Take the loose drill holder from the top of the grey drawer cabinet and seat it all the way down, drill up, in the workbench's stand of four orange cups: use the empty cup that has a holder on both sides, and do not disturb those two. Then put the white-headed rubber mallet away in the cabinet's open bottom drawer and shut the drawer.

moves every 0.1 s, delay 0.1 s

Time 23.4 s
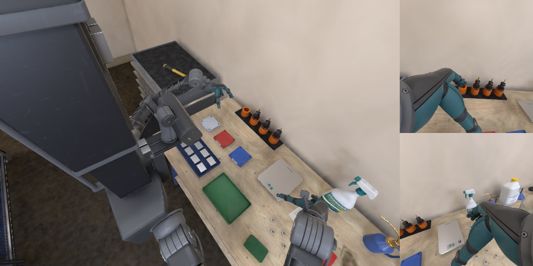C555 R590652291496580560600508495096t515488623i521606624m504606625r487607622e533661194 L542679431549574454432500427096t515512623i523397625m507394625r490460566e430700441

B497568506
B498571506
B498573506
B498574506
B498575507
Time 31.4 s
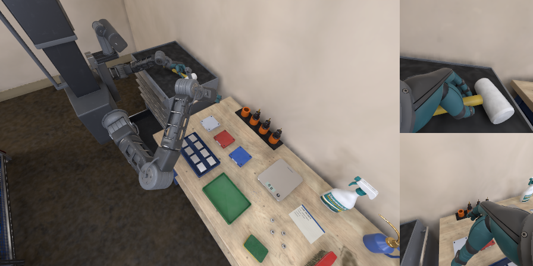C555 R514652411491580559600508503096t515488623i521606624m504606625r487607622e465662310 L480717537551575458436501423019t515476625i524440626m507443627r490460564e355718539

L501506495t505460483i497519492m498516490r500499497
hold
Lt504461483i496520492m501516491r500499498
Lm504513492r500499498
Lr500499498
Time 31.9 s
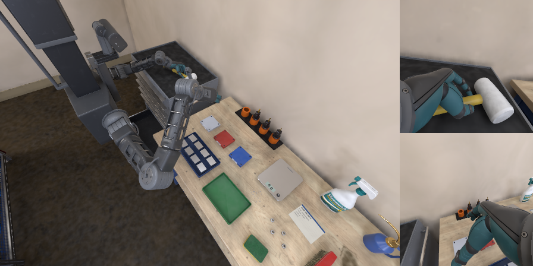C555 R514652411491580559600508503096t515488623i521606624m504606625r487607622e465662310 L480718537551575457436500424014t515473624i527442625m502447624r490457560e355718539

Lm502513493r500499498
L502503496
L502493496
L502479496i491519491m496512493r500501499
L500467498e506487506
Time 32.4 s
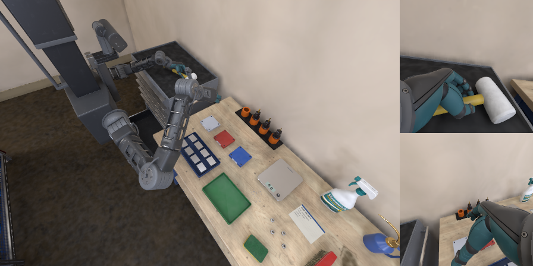C555 R514653411491580559600508503096t515488623i521606624m504606625r487607622e465662310 L480717536550575457436499423014t517474625i529443625m509446625r489455558e355718539

L496461501t504459482i494518492r500501499e504484508
L485465501500502499500e494487508
L473472499500504499500e483491508
L459484498499506499500e465494509
L449494498499507500500
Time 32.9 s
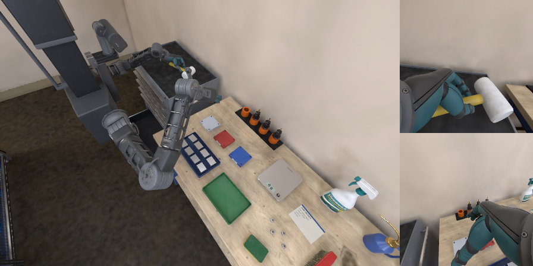C555 R514652411491580559600508503096t515488623i521606624m504606625r487607622e465661310 L475702535550574456434500425014t516474625i522442625m507446625r489456556e354712542

L444499498500508500500
L444500498500509500500
L445500497499509500500
L446499498499509500500
L452499498500508500500
